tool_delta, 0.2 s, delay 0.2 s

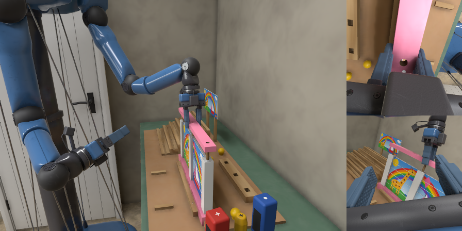R -195 273 689, 59 -19 78, 63 -49 -60, 94. L 69 292 821, 3 98 -21, -99 0 -14, 35. Base. Camera 581, -1 29 96, 100 3 0

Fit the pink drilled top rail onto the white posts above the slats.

R501499499500500500500 L497499511501500500465 B500500500
